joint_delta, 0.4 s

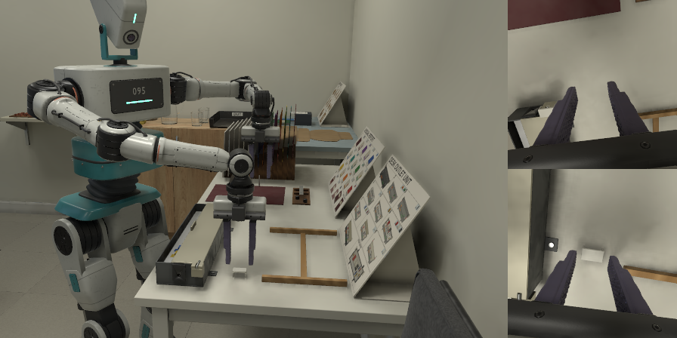R joints 76 5 -89 46 -100 81 -80, 584 -68 50, 0 0 -100, 85 53 0, 48. L joints 81 74 -84 121 86 -89 -13, 375 327 155, 0 0 -100, 87 49 0, 46. Torso joints 391. Base. Camera 1223 -912 579, -56 79 -26, 81 58 1

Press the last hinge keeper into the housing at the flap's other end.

R487491496479496485491500 B500500500
